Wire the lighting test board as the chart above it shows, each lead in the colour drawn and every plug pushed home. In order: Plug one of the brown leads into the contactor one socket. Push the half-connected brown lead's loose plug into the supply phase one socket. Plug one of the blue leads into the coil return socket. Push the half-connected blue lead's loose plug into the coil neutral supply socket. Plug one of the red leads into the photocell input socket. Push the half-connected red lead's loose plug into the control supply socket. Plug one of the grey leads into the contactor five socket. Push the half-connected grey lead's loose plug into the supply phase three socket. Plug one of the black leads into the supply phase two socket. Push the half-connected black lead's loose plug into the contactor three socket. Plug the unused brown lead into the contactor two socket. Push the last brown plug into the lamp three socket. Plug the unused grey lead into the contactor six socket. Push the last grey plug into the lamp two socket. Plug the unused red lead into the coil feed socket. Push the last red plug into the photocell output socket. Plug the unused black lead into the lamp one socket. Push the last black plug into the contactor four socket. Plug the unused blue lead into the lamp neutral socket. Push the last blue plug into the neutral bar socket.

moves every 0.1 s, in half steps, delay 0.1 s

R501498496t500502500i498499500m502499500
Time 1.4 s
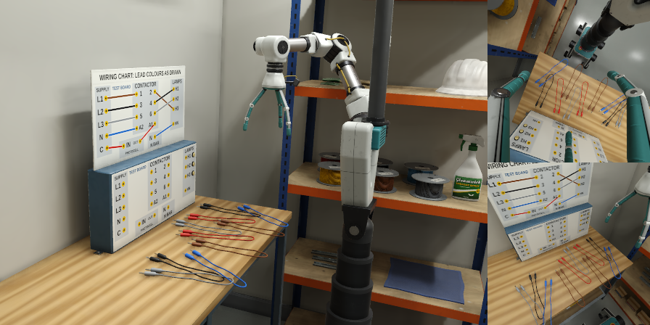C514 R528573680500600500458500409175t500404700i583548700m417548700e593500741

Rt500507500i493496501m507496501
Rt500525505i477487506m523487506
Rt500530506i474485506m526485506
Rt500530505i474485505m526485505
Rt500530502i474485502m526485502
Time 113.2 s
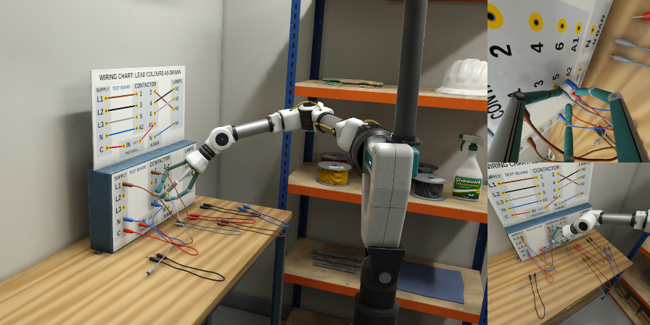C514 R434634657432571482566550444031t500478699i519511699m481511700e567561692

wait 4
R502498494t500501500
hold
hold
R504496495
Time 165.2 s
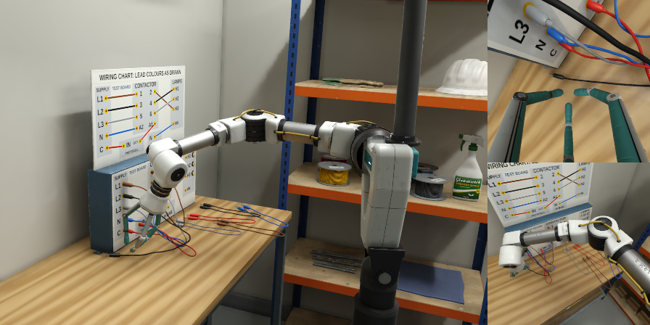C514 R421654594457589512586545477026t500480699i517510699m483510699e513565645

R474490514506492525500
R463500520504484518500
R459510523501480509500
R470512519501484504500
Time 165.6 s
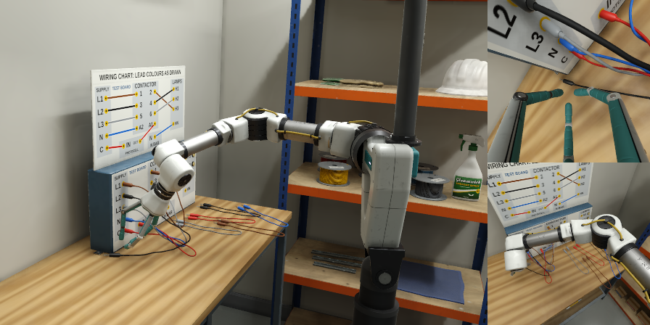C514 R415653596445582512581557483026t500480699i517510699m483510699e515564647

R483510511
R493504502
R498500499500498500500
hold
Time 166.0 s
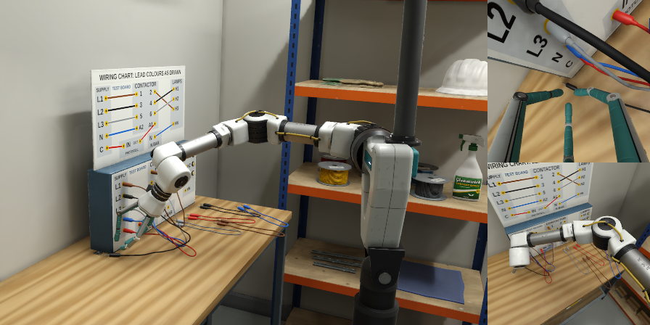C514 R412655598443582508581557488026t500480699i517510699m483510699e516567649

hold
hold
hold
R485512505502502501500
R471528515
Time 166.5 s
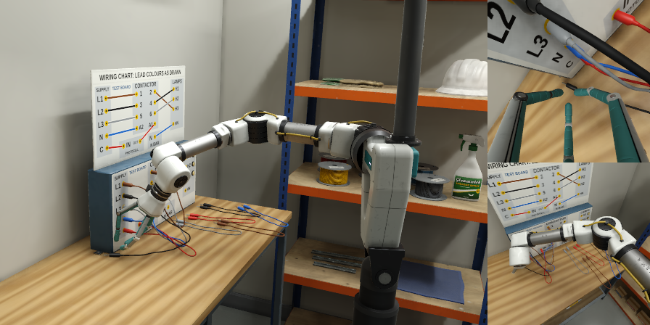C514 R411655598444582508581557488026t500480699i517510699m483510699e515567649

R464544517502504501500
R469548516e487534476
R480544508e490528479
R490538505e493526485
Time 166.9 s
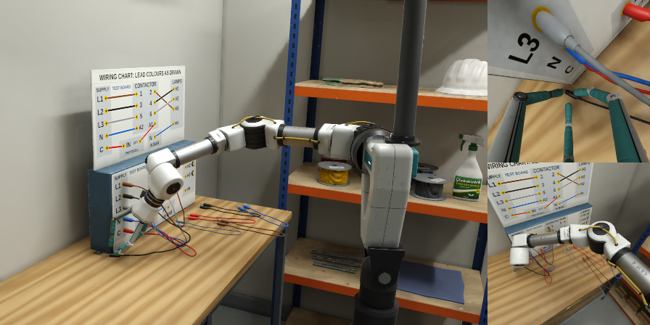C514 R406662601444582510581557487026t500480699i517510699m483510699e514571646

R498526499e498520493
Re498512495
hold
Ri501502501m500502501
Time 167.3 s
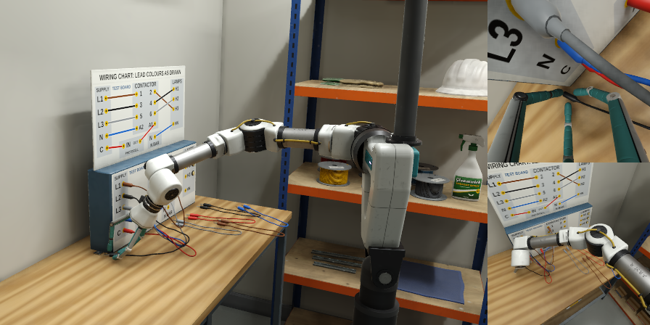C514 R405666602443582510581558487025t500480699i517508699m483508698e513573644

Ri501503501m499503501
hold
Ri476488490m524488490
hold
hold
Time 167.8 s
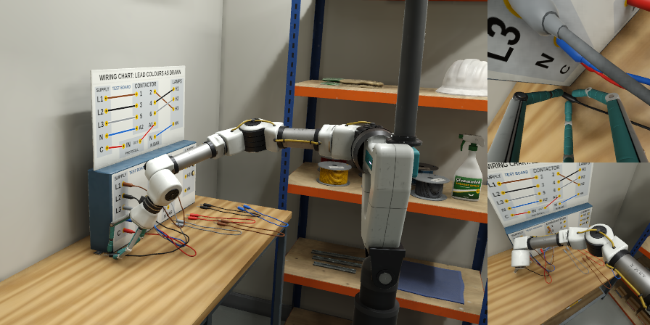C514 R405667602444582510581557487014t500480699i510501696m490500696e513574644

Ri484498494m516499494
Ri485500495m515502495
hold
Rm515501496
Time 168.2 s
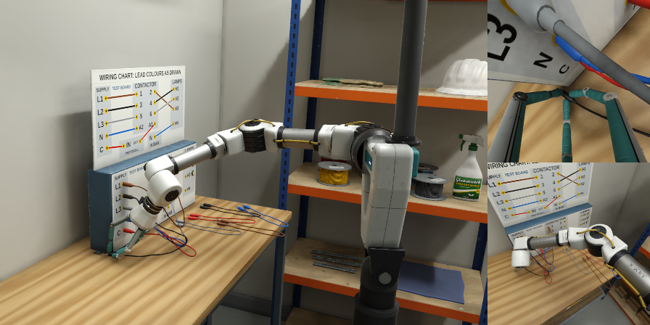C514 R405667602443582510581558487014t500480699i510502696m490501695e513573644

hold
hold
hold
R528478487
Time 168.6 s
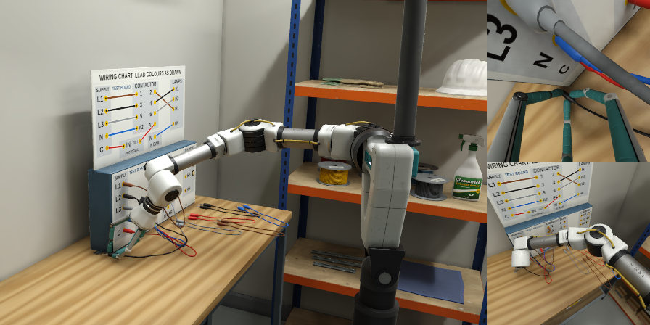C514 R405667602443582510581558487014t500480699i510503696m490502696e513573644

R556456476500502500500
R581426464500504500500
R592406459497506501500
R596394465489506502500
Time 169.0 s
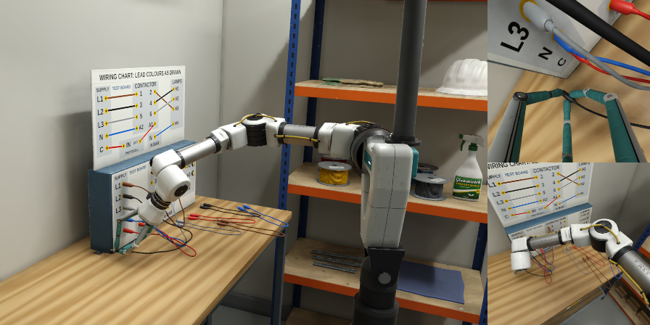C514 R413659598443582511580558486014t500480699i510503696m490502696e515569647

R597388478477508504500e557442578
R600388500466508507500
R601390520459506508500
R600396541454506509500
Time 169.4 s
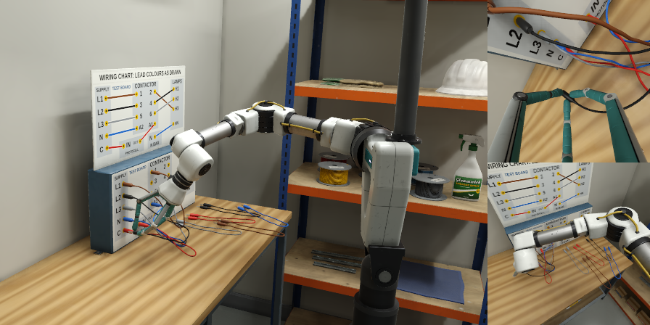C514 R429642595441580502577558475014t500480699i510503696m490502696e522559658

R598402559454506509500
R591406576453506511500
R584414590453506511500
R574424606455506513500
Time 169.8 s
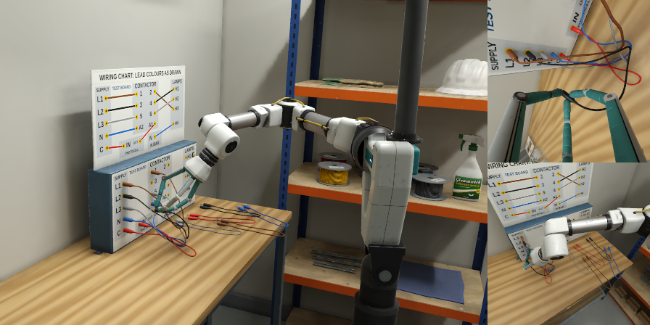C514 R445624606435574482573552456014t500480699i510503696m490502696e551559684

R564436617455506513500
R551448627455506513500
R538458635455506513500
R522470642454506515500
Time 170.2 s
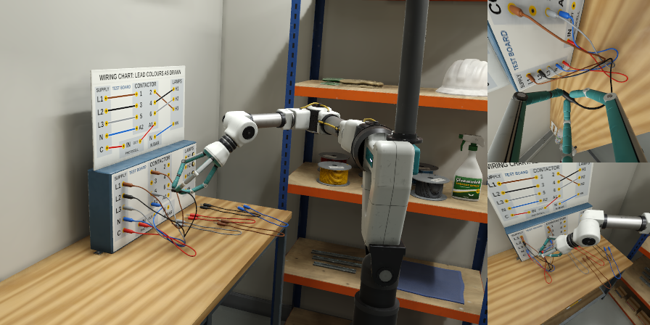C514 R453615622431565469568545443014t500480699i510503696m490502696e573564694

R508480646456506516500
R491496641458508516500
R477512632460508517500e548532503
R456536608462508516500e507540498
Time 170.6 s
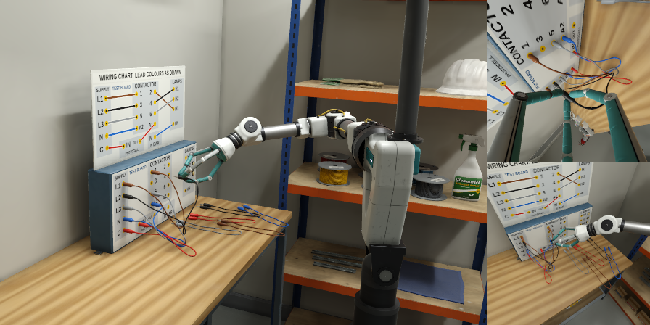C514 R454612644425550456564534431014t500480699i510503696m490502696e594569697

R437556584462506516500
R426564550465504515500
R423560519469504514500
R436544500479504511500
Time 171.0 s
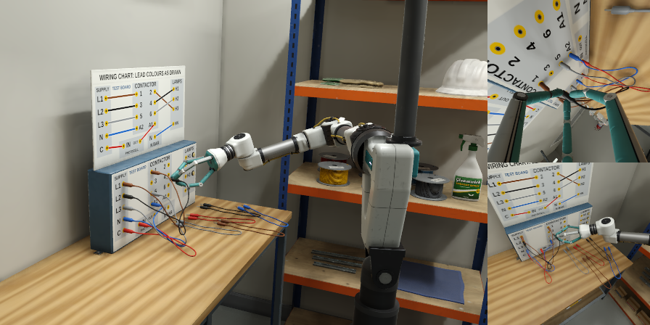C514 R442621657421533448560522423014t500480699i510503696m490502696e589578696

R455522494
R474504497
R485496499
hold
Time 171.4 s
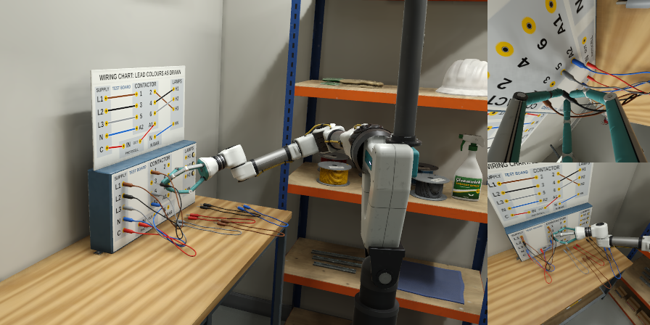C514 R436624657419528448558520421014t500480699i510503696m490502696e584582695

R494496498
hold
hold
hold
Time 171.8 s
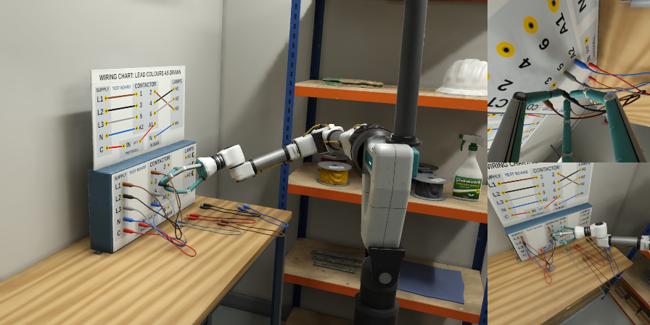C514 R435624657419528448558520421014t500480699i510503696m490502696e583583695

R494494500498500495500
R485492501497502490500
R480492503497502490500
R480496503498500493500
R483496505
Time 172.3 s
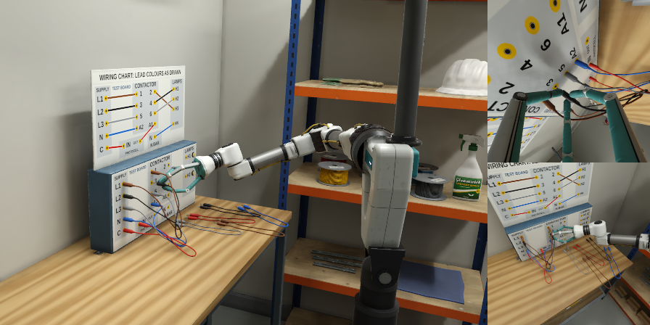C514 R433624658420530448558517420014t500480699i510503696m490502696e580582695

R485496505
R485494507
R485494505
R487496506
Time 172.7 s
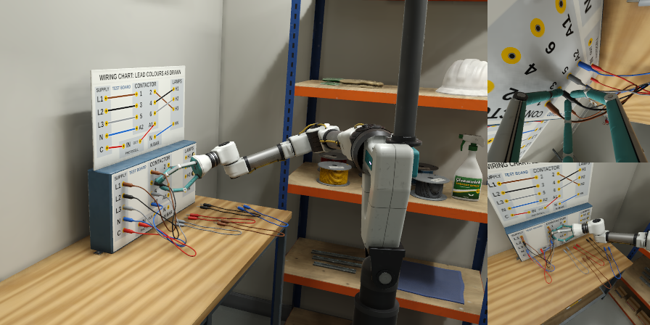C514 R431624659421531447559516421015t500480699i511505696m491504696e577582694

hold
hold
hold
hold
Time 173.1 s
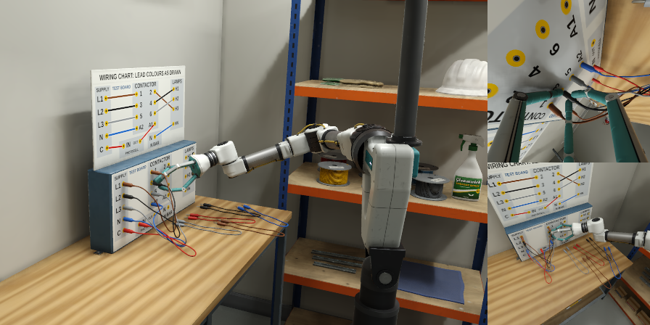C514 R429624660421531447559516421015t500480699i511506696m491505696e576582693

hold
R501498498t500498500i509506503m488507503
R504498495i511507504m486508504
R509498493i512507504m485508504
